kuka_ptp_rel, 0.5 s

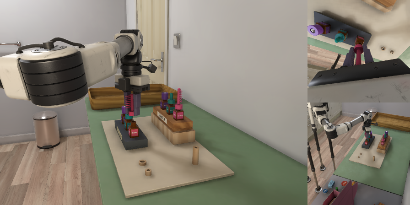R joints 33 90 -81 112 -87 98 -152, 665 175 126, 0 0 -100, 77 -64 0, 26. Torso joints 633. Base. Camera 705 -551 355, 4 96 -27, 100 -4 0

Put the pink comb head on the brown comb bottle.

PTP_REL {A1 0.53, A2 -0.47, A3 -0.53, A4 0.10, A5 -0.55, A6 -0.42, A7 -3.61}
GRIP(21.0)
